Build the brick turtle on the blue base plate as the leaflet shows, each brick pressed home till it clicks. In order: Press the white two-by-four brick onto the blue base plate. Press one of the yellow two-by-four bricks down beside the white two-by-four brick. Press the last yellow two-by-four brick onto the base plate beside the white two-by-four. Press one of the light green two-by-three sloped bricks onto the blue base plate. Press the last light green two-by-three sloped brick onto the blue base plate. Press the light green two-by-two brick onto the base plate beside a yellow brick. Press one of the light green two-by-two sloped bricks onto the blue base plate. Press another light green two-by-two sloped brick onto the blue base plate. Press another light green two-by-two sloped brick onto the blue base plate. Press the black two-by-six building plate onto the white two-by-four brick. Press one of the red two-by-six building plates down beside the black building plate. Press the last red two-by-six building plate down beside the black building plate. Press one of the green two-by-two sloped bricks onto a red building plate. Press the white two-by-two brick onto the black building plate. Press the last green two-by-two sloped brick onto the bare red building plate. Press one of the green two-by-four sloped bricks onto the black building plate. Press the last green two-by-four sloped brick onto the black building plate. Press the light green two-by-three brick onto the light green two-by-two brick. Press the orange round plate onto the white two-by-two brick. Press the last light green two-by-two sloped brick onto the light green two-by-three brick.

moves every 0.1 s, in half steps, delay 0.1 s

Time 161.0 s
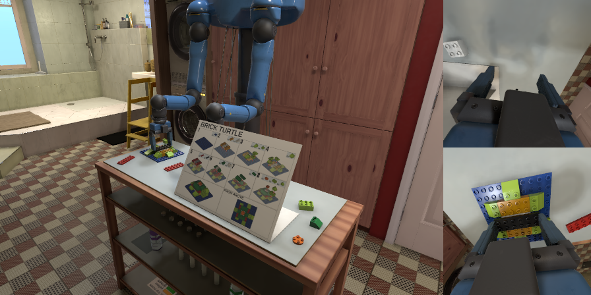C521 R424628576500600500429500430089e459577648 L493626521500600500572500569094e541578585

R500506500
R500508500
hold
hold
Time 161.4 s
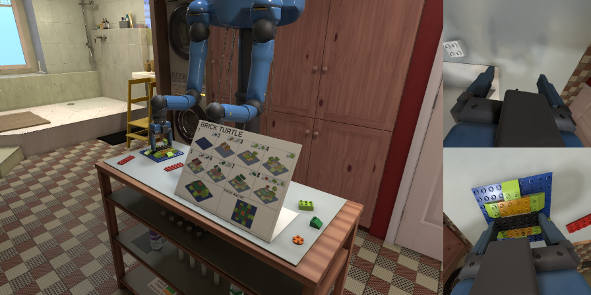C521 R423628576500600500429500430089e459577648 L493626522500600500572500569094e541578585

hold
R499506502
hold
R502506501
hold
R503508499
R501508498
R499506497
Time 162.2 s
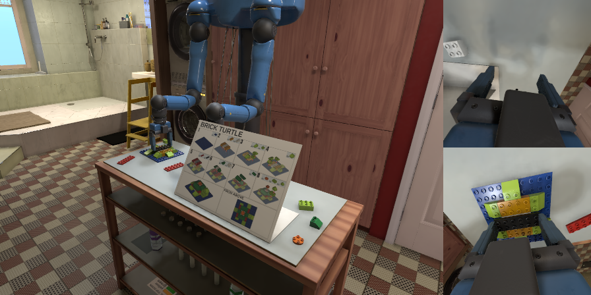C521 R423628576500600500429500430089e459577648 L493626522500600500572500569094e541578585

R498506499
hold
hold
R496508500
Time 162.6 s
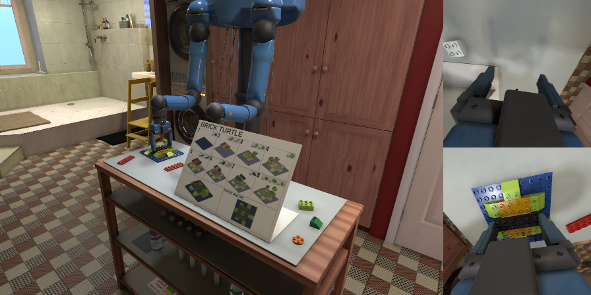C521 R423628576500600500429500430089e459577647 L493626522500600500572500569094e541578585

R496506503
hold
R500506504
R500508504
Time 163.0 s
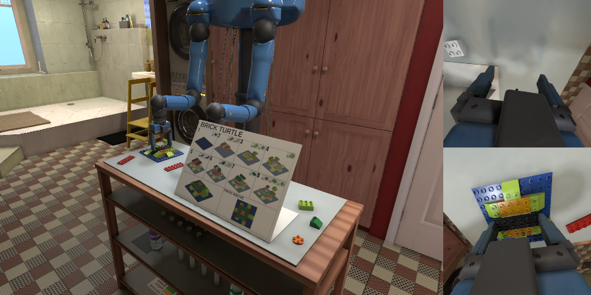C521 R423628576500600500429500430089e458577648 L493626521500600500572500570094e541578585

R502508505
R504506506
R504506504
R505508503
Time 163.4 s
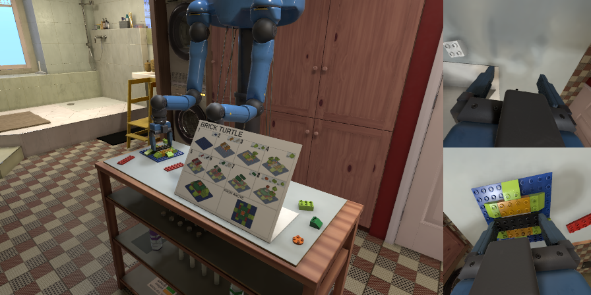C521 R423628577500600500429500430089e459577648 L493626521500600500572500569094e541578585

hold
R507506499
hold
R504506497
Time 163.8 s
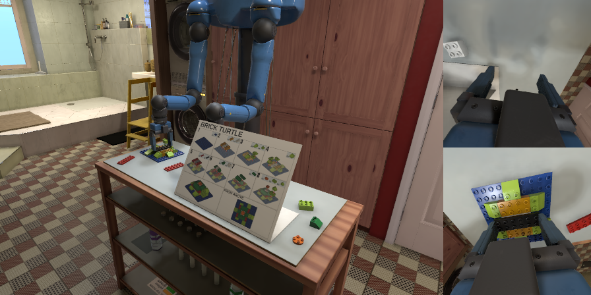C521 R424628577500600500428500430089e459577648 L493626522500600500572500569094e541578585

R500508496
R500506496
R498506495
R494506495
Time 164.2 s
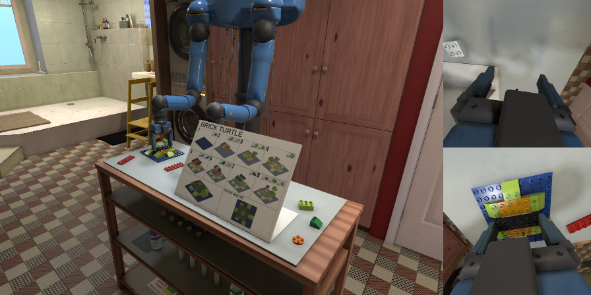C521 R424628576500600500428500430089e459577647 L493626522500600500572500569094e541578585

R493506496
R493506501
R494508504
R495506506
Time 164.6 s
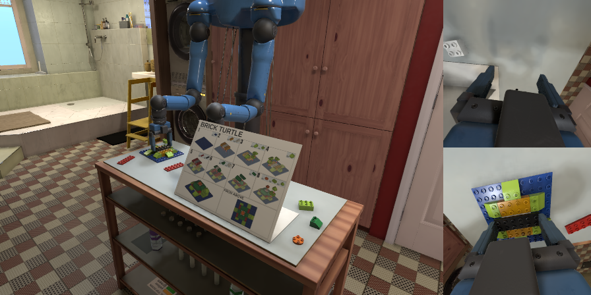C521 R423628576500600500429500430089e458576647 L493626521500600500572500570094e541578585

R494506508
R497506510
R500508509
R503508508
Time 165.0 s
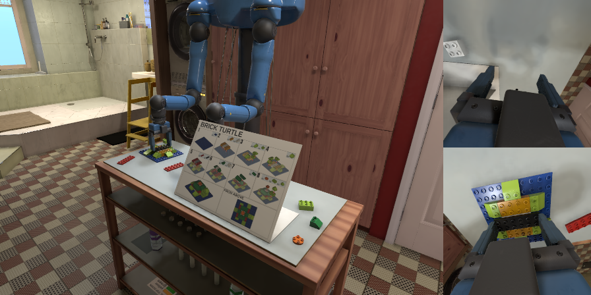C521 R423628576500600500429500430089e458577647 L493626521500600500572500570094e541578585

R506508510
R509506509
R509508504
hold
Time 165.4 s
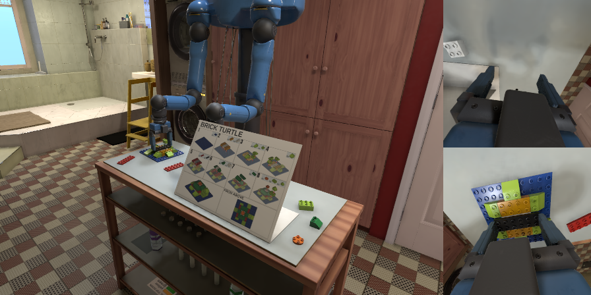C521 R423628577500600500428500430089e459577649 L493626521500600500572500569094e541578585

R509506500
R508506497
R507506495
R505506494
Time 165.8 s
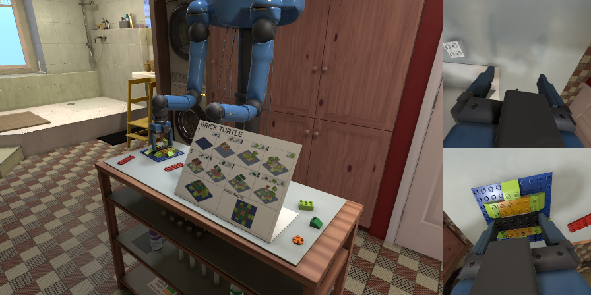C521 R424628577499600500428500430089e459577649 L493626522500600500572500569094e541578585

R501506494
R496506494
R496506494
R494506495
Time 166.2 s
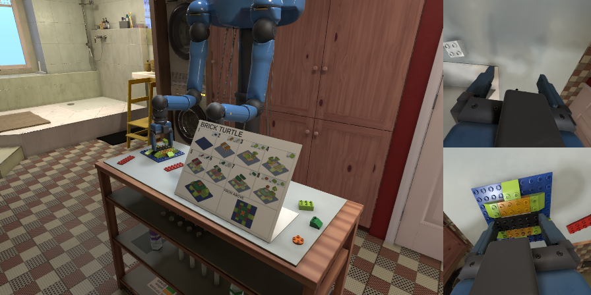C521 R424628576500600500428500430089e459577648 L493626522500600500572500569094e541578585

R492506498
R492508503
R495506506
R496506507
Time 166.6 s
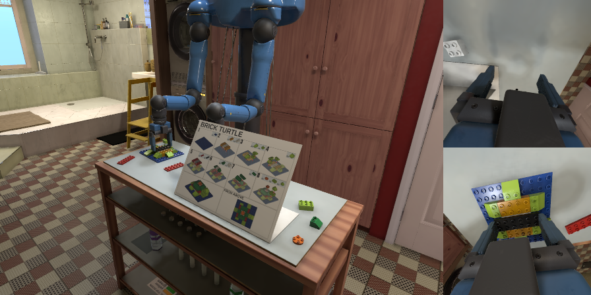C521 R423628576500600500429500430089e458576647 L493626521500600500572500570094e541578585

R498508508500502500500
R501508507500504500500
R501506507
R501506507502498501500
